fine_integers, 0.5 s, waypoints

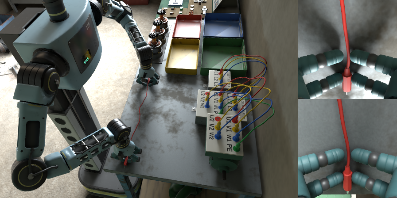R 274 -232 -8, 0 0 -100, 100 0 0, 7, tips 19 -11 109, 19 12 109, -19 13 109, -19 -13 109. L 270 223 -8, 0 0 -100, -100 -1 0, 7, tips 19 10 109, 19 -12 109, -19 -13 109, -19 13 109. Base. Camera 539 -645 894, -20 63 -75, 97 20 -9
27424,-23231,-763,-22158,-22260,-21,709,1858,-1082,10895,1857,1247,10886,-1857,1325,10887,-1857,-1305,10887,27016,22288,-782,-22325,22097,-4,662,1857,1040,10870,1857,-1242,10860,-1857,-1336,10872,-1857,1260,10873,0,0,0

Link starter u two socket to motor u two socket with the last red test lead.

27429,-23249,-902,-22158,-22249,-6,0,1858,-178,10907,1857,476,10895,-1857,1490,10944,-1857,-1372,10945,27016,22292,-876,-22332,22099,-3,0,1857,339,10907,1857,-572,10864,-1857,-1426,10955,-1857,1350,10958,-6,5,-1
